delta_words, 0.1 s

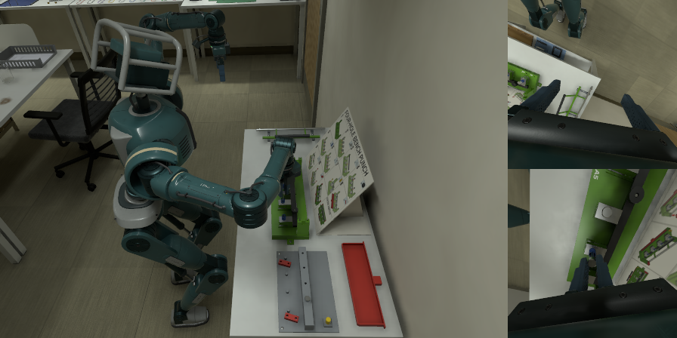R 69 897 862, 0 100 0, 88 0 48, 15. L -162 651 1318, 0 100 0, -19 0 98, 110. Base. Camera 1007, -3 67 74, 100 4 0

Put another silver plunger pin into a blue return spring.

R down 5 close 5 B500500500
